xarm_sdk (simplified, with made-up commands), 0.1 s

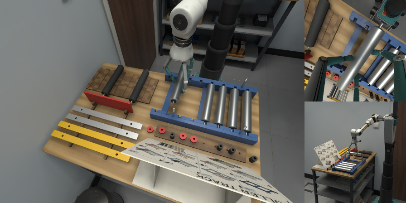R 506 -166 137, 0 -2 -100, 1 100 -2, 69, tips 0 -13 197, 45 32 199, -45 31 200. Base. Camera 983 -86 683, -52 -24 -82, -32 95 -7
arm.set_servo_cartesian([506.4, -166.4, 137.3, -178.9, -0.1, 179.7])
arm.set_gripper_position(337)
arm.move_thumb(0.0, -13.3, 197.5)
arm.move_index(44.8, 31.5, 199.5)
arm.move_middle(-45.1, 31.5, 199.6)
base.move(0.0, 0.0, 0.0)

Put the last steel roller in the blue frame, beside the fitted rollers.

arm.set_servo_cartesian([509.5, -101.3, 129.9, -179.9, -0.2, 179.7])
arm.set_gripper_position(262)
arm.move_thumb(0.0, 3.3, 191.5)
arm.move_index(47.0, 23.3, 199.3)
arm.move_middle(-47.3, 23.3, 199.5)
base.move(-0.1, 0.2, 0.0)
